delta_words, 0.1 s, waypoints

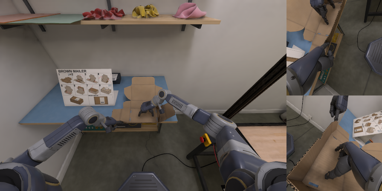R 20 625 411, -1 100 0, -100 -1 -1, 63, tips 15 -7 124, 15 99 125, 6 44 74, -10 40 66, -22 39 59. L -212 606 269, -19 95 -25, -56 -32 -77, 0, tips 26 -84 87, 27 -143 98, 6 -40 63, -10 -38 59, -21 -38 55. Base. Head 0 45. Camera 1440, 0 71 71, 100 0 0

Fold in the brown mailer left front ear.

R right 2 down 12 tipright 1 close 2t500502501i500501500m500500500r500500500l501499499 L left 2 up 13 away 27 tipnear 2 cw 8 tipleft 1t500500500i500499497m500500500r500499500l500500500 B501500500 E499500
